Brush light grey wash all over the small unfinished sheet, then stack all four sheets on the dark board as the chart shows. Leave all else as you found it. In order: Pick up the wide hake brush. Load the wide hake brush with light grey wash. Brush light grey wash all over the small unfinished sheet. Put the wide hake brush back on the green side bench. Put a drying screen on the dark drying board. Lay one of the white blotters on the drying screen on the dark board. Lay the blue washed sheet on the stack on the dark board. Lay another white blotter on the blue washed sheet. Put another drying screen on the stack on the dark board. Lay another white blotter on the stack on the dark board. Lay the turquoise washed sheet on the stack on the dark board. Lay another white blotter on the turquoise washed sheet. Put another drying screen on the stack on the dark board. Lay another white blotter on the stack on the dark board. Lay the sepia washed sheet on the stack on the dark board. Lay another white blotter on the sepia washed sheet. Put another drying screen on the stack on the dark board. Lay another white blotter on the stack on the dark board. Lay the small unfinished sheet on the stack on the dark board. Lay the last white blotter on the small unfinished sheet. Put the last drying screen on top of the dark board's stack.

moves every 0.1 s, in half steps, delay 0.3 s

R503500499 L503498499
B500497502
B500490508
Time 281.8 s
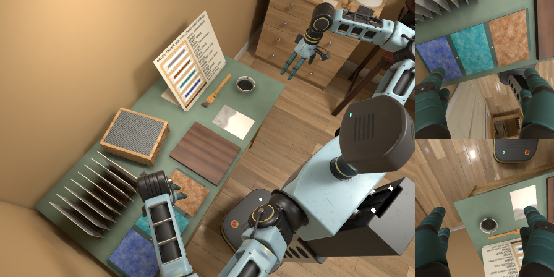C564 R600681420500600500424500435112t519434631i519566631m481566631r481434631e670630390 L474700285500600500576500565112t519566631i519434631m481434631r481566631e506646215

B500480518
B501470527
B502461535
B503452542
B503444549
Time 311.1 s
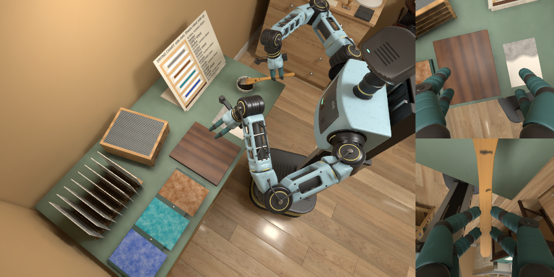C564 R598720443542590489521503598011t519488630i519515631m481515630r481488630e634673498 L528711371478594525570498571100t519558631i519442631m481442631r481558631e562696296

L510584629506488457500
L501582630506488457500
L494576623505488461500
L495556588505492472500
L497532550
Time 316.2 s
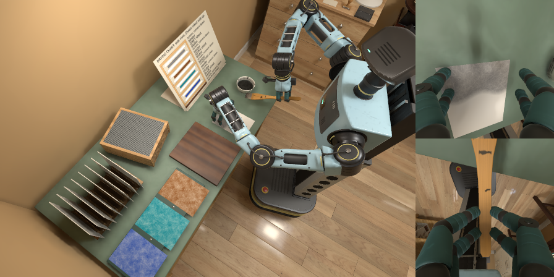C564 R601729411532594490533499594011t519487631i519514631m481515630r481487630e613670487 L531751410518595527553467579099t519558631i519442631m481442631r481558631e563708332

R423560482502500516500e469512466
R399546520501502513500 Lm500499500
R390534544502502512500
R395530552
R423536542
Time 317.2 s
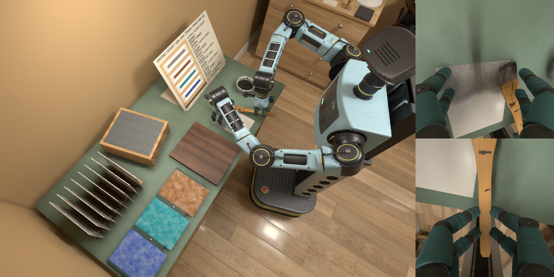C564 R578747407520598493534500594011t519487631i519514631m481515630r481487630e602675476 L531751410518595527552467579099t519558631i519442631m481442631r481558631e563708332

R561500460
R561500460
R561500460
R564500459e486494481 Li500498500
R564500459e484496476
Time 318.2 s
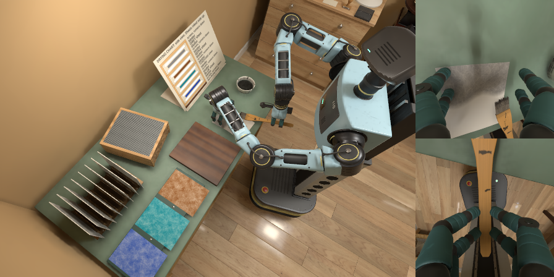C564 R600748393519598493534500594011t519487631i519514631m481515630r481487630e597674470 L531751410518594527553467579100t519558631i519442631m481442631r481558631e563708332

R562500458 Lm500499499
R561496460
R551474469
R530456480
R476458505
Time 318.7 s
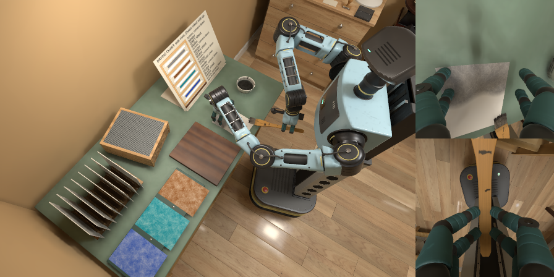C564 R611748385519598494534500594011t519487631i519514631m481515630r481487630e593674462 L531751410518594527553467578100t519558631i519442631m481442631r481558631e563708332

R423472529 Lm500498500
R381488549
R359498560
R352502563 Li500497499
R352504563e517504528
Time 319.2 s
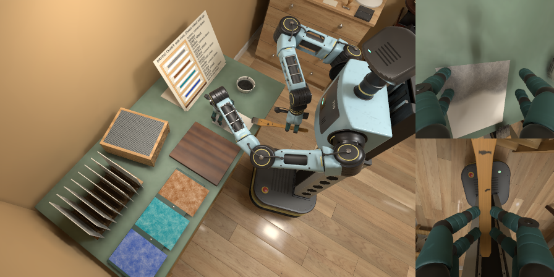C564 R606742386519598493534500594011t519487631i519514631m481515630r481487630e594673465 L531751410518594528553467578099t519558631i519442631m481442631r481558631e563708332

R359508562
R374512555 Li500497500
R409526539
R450538523 Lm500499501
R494534500
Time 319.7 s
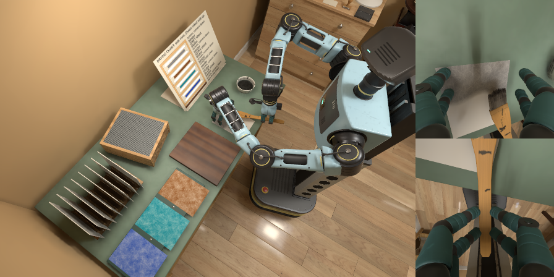C564 R579743398520598493534500594011t519487631i519514631m481515630r481487630e597675470 L531751410518594527553467579100t519558631i519442631m481442631r481558631e563708332

R527522481
R548510466
R557504460 Lm500499500
R561502460
R561500460
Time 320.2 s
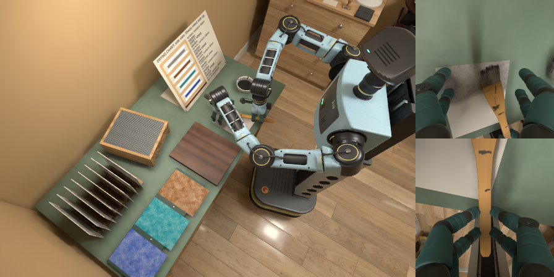C564 R576748398519598493534500594011t519487631i519514631m481515630r481487630e597677469 L531751410518595527552467579100t519558631i519442631m481442632r481558631e563708332

R562500458
R562500458 Li500497499
R562500458 Lm500499499
R562500458
R562500458
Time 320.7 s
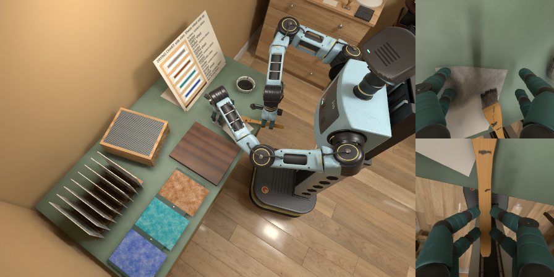C564 R588748390519598493534500594011t519487631i519514631m481514630r481487631e595677466 L531751410518595527553467579100t519558631i519442631m481442631r481558631e563708332

R564500459
R563500461
R561500460e485494462
R561500460 Lm500499500
R559496461 L501508498
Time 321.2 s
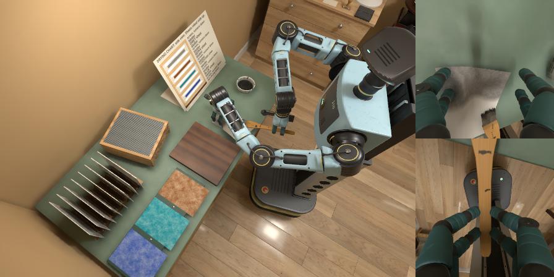C564 R600748383519598494534500594011t519487631i519514631m481514630r481487631e592677460 L531751410518594527553467578100t519558631i519442631m481442631r481558631e563708332

R549476468
R536452480
R519432516497500492500
R508422555495500485500
R498420585493500480500
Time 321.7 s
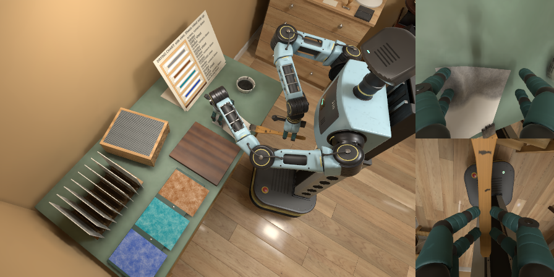C564 R610746376519598493534500594011t519487631i519514631m481514630r481487630e590675453 L531751410518594527553467578100t519558631i519442631m481442631r481558631e563708332

R494420601492498477500
R493422607492498477500 Lm500499501
R490426610494498478500
R485436617496500479500
R480448624497500481500
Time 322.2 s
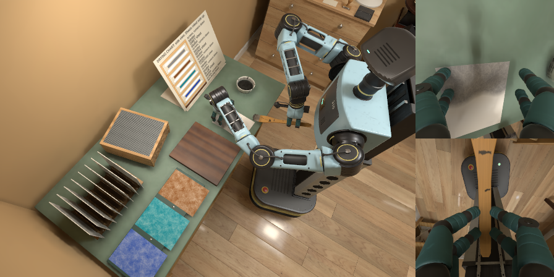C564 R610731390529595489534501594011t519487631i519514631m481514630r481487631e598672471 L531751410518594527553467578100t519558631i519442631m481442631r481558631e563708332

R477464631497500486500
R474474628498498488500e596506573
R480486598e572502551
R487492559e541502527 Li500499500
Re515504510
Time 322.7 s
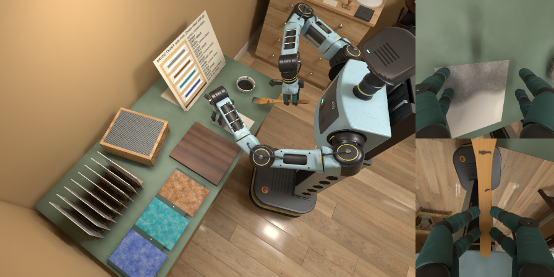C564 R607721413539591485534501594011t519487631i519514631m481514630r481487631e617674490 L531751410518594527552467579101t519558631i519441631m481442632r481558631e563708332

Lm500500499
hold
Li500500499
R500498506
R491496539501500498500
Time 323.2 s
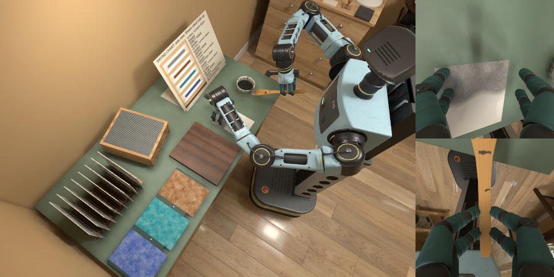C564 R605720420541590486533500594011t519487631i519514631m481514630r481487631e622675493 L531751410518594527553467578101t519558631i519441631m481442631r481558631e563708332

R480490581500500496500 Lm500500501
R473488614498500495500 Li500500501
R471486626498500495500
R478490597500500496500
R488494558
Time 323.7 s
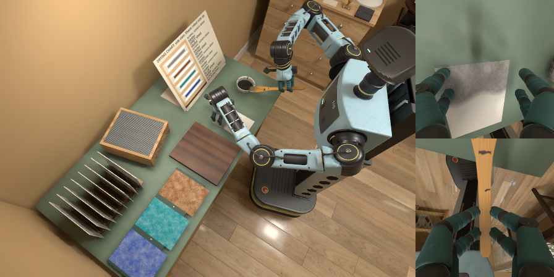C564 R603719429542589485533500594011t519487631i519514631m481514630r481487631e628676496 L531751410518594527553467578100t519558631i519441630m481442631r481558631e563708332

hold
Li500501501
R499498502 Li500501501
hold
R498502499500500500500 Li500501500
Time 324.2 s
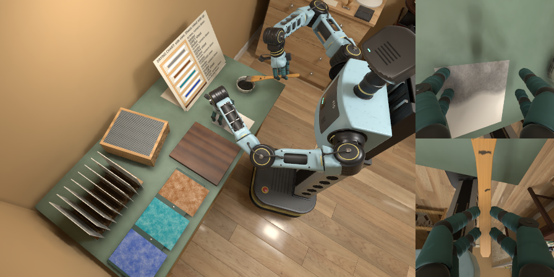C564 R600718441544588484533500594011t519487631i519514631m481514630r481487631e634677499 L531751410518595527553467579101t519558631i519441631m481442631r481558631e563708332

R489524500499500497500
R480546503499502497500
R473566504498502495500e483518495 Li500502500
R472572506498502495500e483518495
R477564504
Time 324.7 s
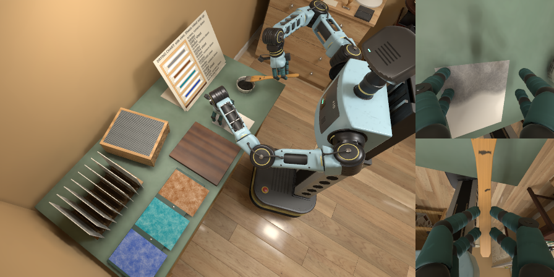C564 R599720442545588484533500594011t519487631i519514631m481514630r481487631e633678499 L531751410518595527553467579100t519558631i519441631m481442631r481558631e563708332

R486548503
R496528500
R501514498 Li500500501
R505506498
R506498496
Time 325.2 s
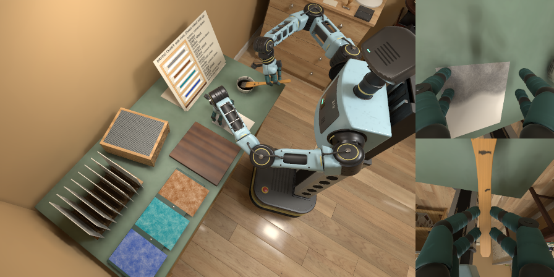C564 R595731443547587483534500594011t519487631i519514631m481514630r481487631e631681498 L531751410518595527552467579099t519558631i519443631m481442631r481558631e563708332

R509482495 Lm500500499
R512462492
R528450485502502505500
R541448473504502510500
R540462449507500516500 Lm500500501
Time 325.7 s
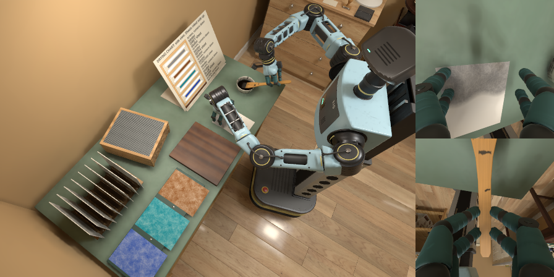C564 R596730442546587483534500594011t519487631i519514631m481514630r481487631e631680498 L531751410518595527553467579100t519558631i519442631m481442631r481558631e563708332

R532480420507500516500
R516502392505500515500 Li500500499
R504516372506500513500e409486459
R498526361504500512500
R496530356503500514500
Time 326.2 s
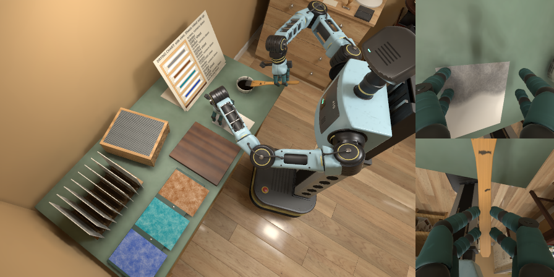C564 R602724433538591486535499594011t519487631i519514631m481514630r481487631e631678498 L531751410518595527553467579100t519558631i519442631m481442631r481558631e563708332

R490538358503500514500
R487548367504500517500
R472562392504502517500
R454574421503502519500
R426566470502502516500
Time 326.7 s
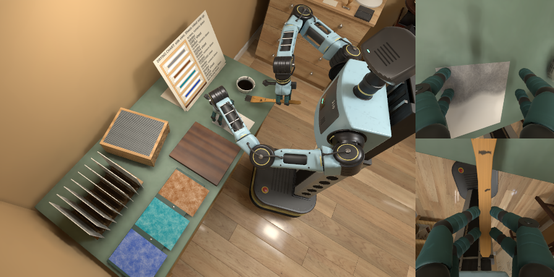C564 R601730407531595490534499594011t519487631i519514631m481514630r481487631e609676484 L531751410519594527552467579099t519558631i519442631m481442631r481558631e563708332

R402552512503500514500e488510487
R388538543502500512500 Le500500496
R391532555503500510500
R417536544t499523489i501462474m501464475r501535476
R455544527 Li500500501
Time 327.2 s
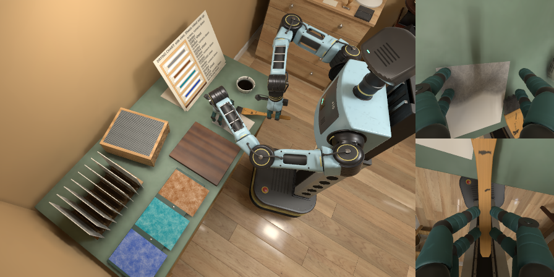C564 R587741401522597493535499594011t519487631i519514631m481514630r481487631e601679476 L531751410519594527553467579099t519558631i519442631m481442631r481558631e563708332

R497538501
R527524481
R548510467 Li500499500
R556504462499500502500
R561502460 Lm500499500
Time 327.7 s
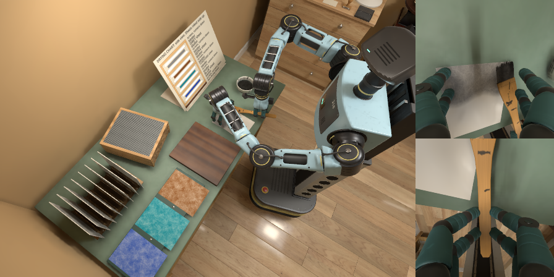C564 R579748405520598493535499594011t518487631i519514631m481514630r481487631e601681476 L531751410518595527552467579099t519558631i519442631m481442631r481558631e563707332

R562500458
R562500458
R562500458
R562500458
R562500458
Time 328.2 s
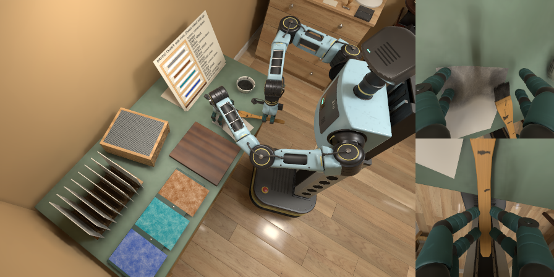C564 R590748398518598493535500594011t518487631i519514631m481514630r481487631e599681474 L531751410518594527553467579099t519558631i519442631m481442631r481558631e563707332

R560500457
R560500459
R561500460 Li500498500
R561500460
R562500458
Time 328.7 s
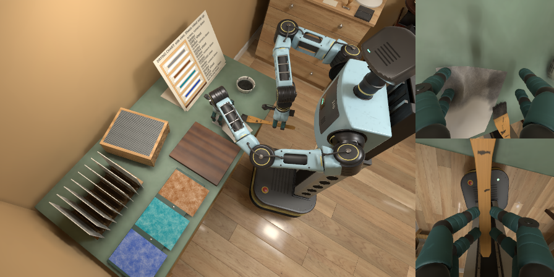C564 R601748390518598493535500594011t518487631i519514631m481514630r481487631e596682469 L531751410518594527553467579099t519558631i519442631m481442631r481558631e563707332

R560496459
R550474466
R530456480
R478456506
R423472531 Li500498499
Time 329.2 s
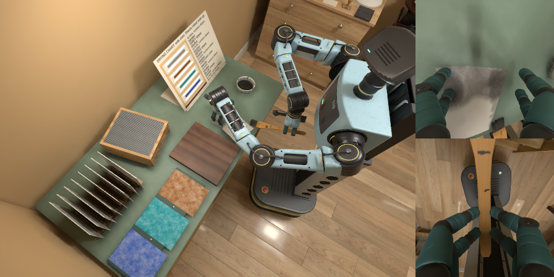C564 R612748382519598493535500594011t518487631i519514631m481514630r481487630e592682461 L531751410518594527553467578100t519558631i519442631m481442631r481558631e563707332

R380490551 Lm500498499
R361498560
R355502566
R355502566
R360506564
